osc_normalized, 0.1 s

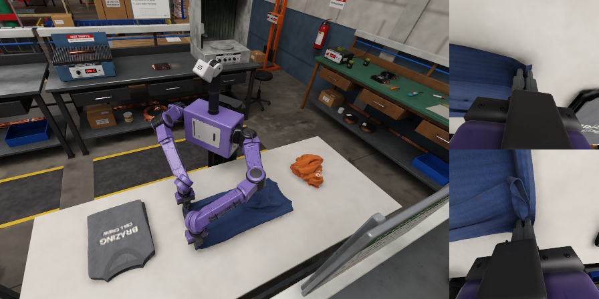R 482 105 870, 0 0 -100, 82 -57 0, 5. L 619 275 871, 1 0 -100, 82 -57 1, 8. Base. Camera 985 555 1909, -67 -33 -67, -49 87 7

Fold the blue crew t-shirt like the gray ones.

[-0.005, 0.005, 0.014, 0.000, 0.000, 0.000, 1.00, -0.006, 0.005, 0.017, 0.000, 0.000, 0.000, 0.85, 0.000, 0.000, 0.000]
